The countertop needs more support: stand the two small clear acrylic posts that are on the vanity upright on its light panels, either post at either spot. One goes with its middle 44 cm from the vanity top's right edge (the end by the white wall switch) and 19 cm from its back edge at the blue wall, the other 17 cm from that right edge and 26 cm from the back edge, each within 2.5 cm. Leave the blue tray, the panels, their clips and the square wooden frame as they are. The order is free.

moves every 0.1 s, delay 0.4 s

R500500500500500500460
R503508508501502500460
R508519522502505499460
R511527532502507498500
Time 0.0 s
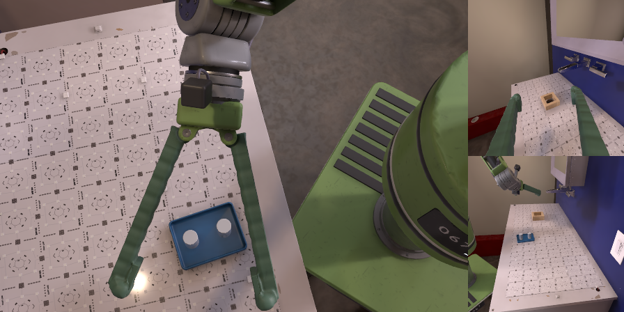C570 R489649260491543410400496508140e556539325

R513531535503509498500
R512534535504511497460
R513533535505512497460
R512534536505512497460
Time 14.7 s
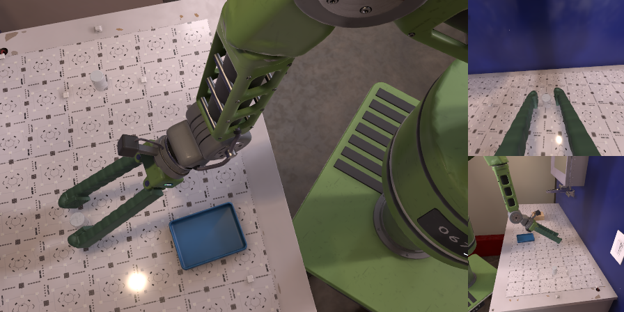C570 R435710299424559472465500594047e527567321

R514477505
R504493501
hold
hold
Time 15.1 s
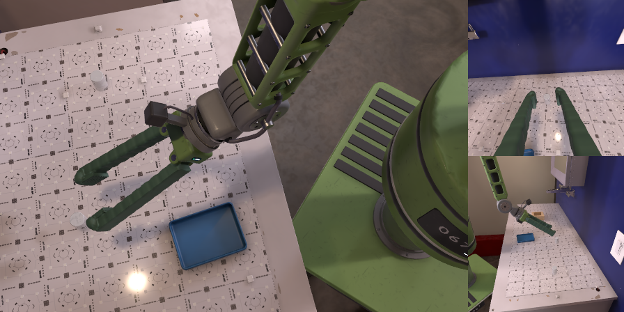C570 R448690303424559472465500594068e542550323

hold
hold
hold
R499500500
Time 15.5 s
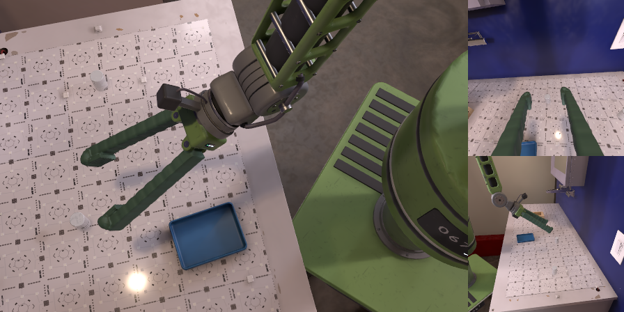C570 R449688304424559472465500594084e544549323

hold
hold
hold
hold
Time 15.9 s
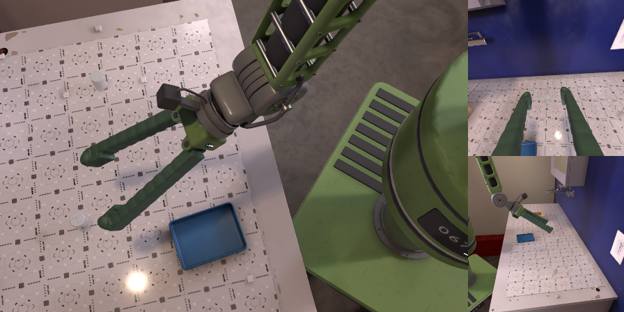C570 R449688304424559472465500594084e544549324

hold
hold
hold
hold
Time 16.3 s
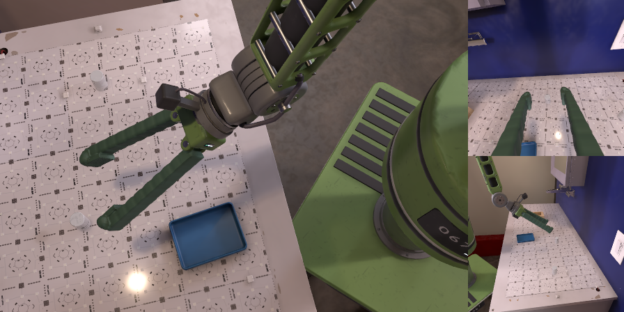C570 R449688304424559472465500594084e543549324

hold
hold
hold
hold
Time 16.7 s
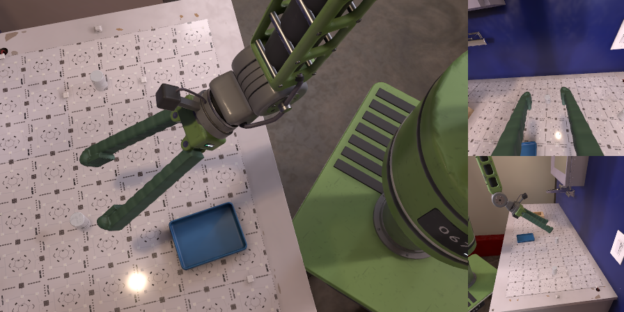C570 R449688304424559472465500594084e543549324

hold
hold
hold
hold
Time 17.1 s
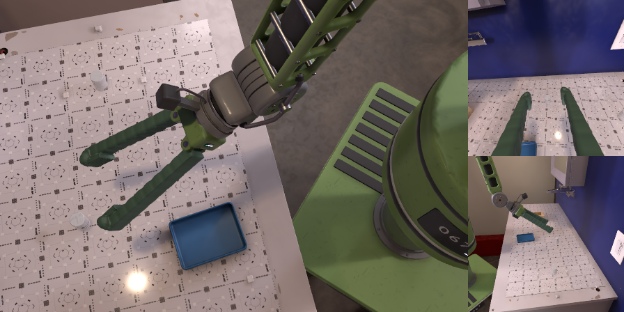C570 R449688304424559472465500594084e543549324

done
